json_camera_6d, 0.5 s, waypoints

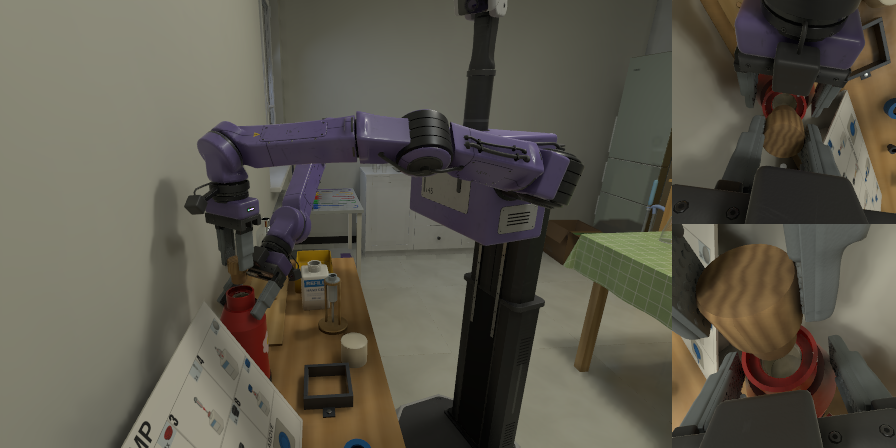R -189 162 714, -41 76 -50, -86 -15 49, 80. L -189 69 686, 1 95 31, 84 16 -51, 36. Base. Camera 564, -1 -95 -31
{"right": {"position": [-0.189, 0.162, 0.714], "rotation": [-0.299, -0.629, -0.718, -0.861, -0.146, 0.487], "gripper": 0.080}, "left": {"position": [-0.189, 0.069, 0.686], "rotation": [0.537, -0.265, 0.801, 0.843, 0.161, -0.513], "gripper": 0.036}, "base": [0.000, 0.000, 0.000]}

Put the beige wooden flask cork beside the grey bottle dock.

{"right": {"position": [-0.188, 0.164, 0.715], "rotation": [-0.301, -0.622, -0.723, -0.861, -0.149, 0.486], "gripper": 0.094}, "left": {"position": [-0.178, 0.062, 0.669], "rotation": [0.587, -0.256, 0.768, 0.809, 0.176, -0.560], "gripper": 0.027}, "base": [0.000, 0.000, 0.000]}
